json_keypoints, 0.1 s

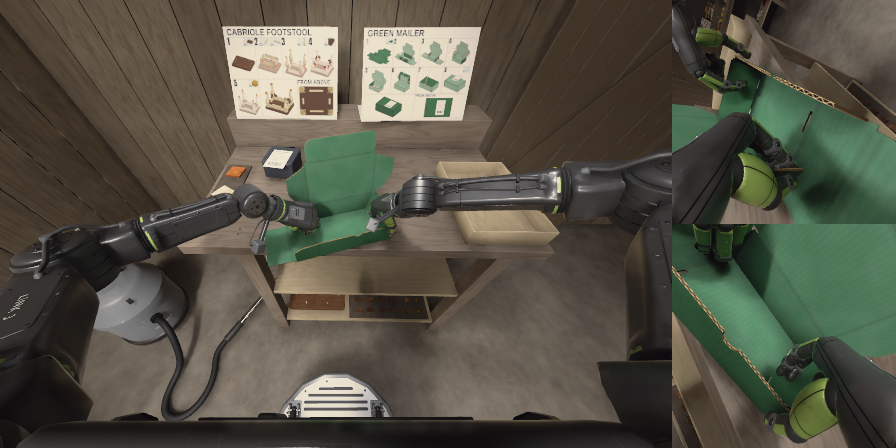R 523 -140 914, 6 -20 -98, 88 48 -4, 44, tips 15 18 125, 23 76 126, 7 78 125, -10 40 67, -21 40 59. L 541 84 879, 43 -2 -90, 3 100 0, 0, tips 14 -33 124, 22 -44 123, 5 -46 122, -10 -44 55, -22 -42 51. Base. Head 0 49. Camera 98 -1 1408, 66 0 -75, 0 -100 0
{"right": {"points": [515.2, -116.5, 1031.8, 494.6, -155.5, 915.7, 550.9, -125.0, 913.1], "thumb": [14.8, 18.2, 124.7], "index": [23.3, 76.4, 125.8], "middle": [6.8, 78.0, 125.2], "ring": [-10.5, 40.4, 66.6], "little": [-21.2, 39.5, 59.3]}, "left": {"points": [489.0, 86.1, 986.8, 541.5, 94.0, 878.7, 540.9, 74.0, 878.8], "thumb": [13.7, -33.3, 123.6], "index": [22.0, -43.9, 123.2], "middle": [5.5, -45.8, 121.8], "ring": [-9.9, -44.0, 55.4], "little": [-21.9, -42.1, 50.9]}, "base": [0.0, 0.0, 0.000], "head": [-0.001, 0.851]}

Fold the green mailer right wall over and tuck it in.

{"right": {"points": [514.5, -116.8, 1032.6, 492.0, -156.6, 916.7, 551.5, -124.4, 913.8], "thumb": [14.9, 16.8, 124.6], "index": [23.3, 77.4, 125.8], "middle": [6.5, 80.4, 125.2], "ring": [-10.5, 40.3, 66.6], "little": [-20.7, 39.5, 59.2]}, "left": {"points": [488.7, 87.7, 974.4, 539.3, 96.1, 865.4, 538.5, 76.1, 865.4], "thumb": [20.7, -73.7, 101.8], "index": [17.0, -28.4, 114.2], "middle": [4.6, -33.8, 113.5], "ring": [-10.1, -43.6, 56.5], "little": [-21.2, -41.4, 50.9]}, "head": [0.000, 0.848]}
